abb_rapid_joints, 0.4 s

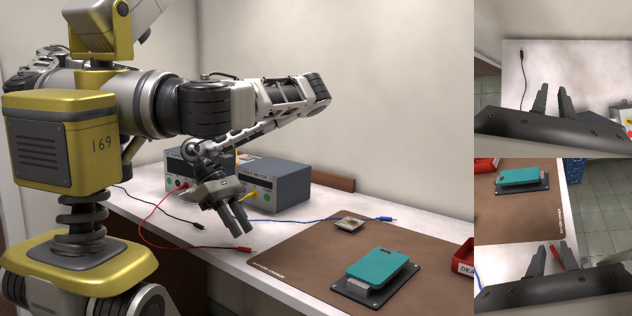R joints 92 24 -128 138 -86 97 35, 172 -234 53, -22 -66 -72, -97 22 9, 29. L joints 107 42 -109 115 -106 96 127, 450 233 160, 28 41 -87, 82 -57 0, 21. Torso joints 381. Base. Camera -564 -571 435, 87 41 -26, 43 -90 0
T_ROB_R: MoveAbsJ [92.3,23.8,-127.6,138.0,-86.3,96.7,35.3], vmax, fine, tool0;
T_ROB_R: g_MoveTo 29.0;
T_ROB_L: MoveAbsJ [106.8,41.6,-108.7,114.5,-105.6,96.2,126.8], vmax, fine, tool0;
T_ROB_L: g_MoveTo 20.6;
Set_torso [381.2];
Set_base [0.0,0.0,0.0];

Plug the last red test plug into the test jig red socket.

T_ROB_R: MoveAbsJ [90.2,23.3,-129.1,136.1,-88.6,95.8,35.4], vmax, fine, tool0;
Set_base [0.0,-0.1,0.0];
